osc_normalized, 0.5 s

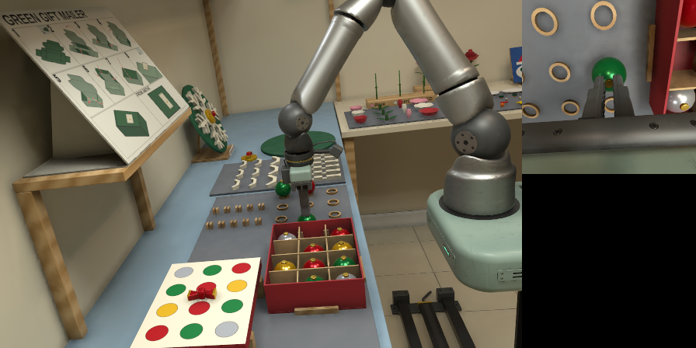R 429 -24 72, 1 0 -100, 1 100 0, 9. Base. Camera 384 972 551, 13 -93 -35, -99 -8 -14

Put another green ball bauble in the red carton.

[-0.018, 0.110, 0.344, 0.000, 0.000, 0.000, 0.88, 0.000, 0.000, 0.000]
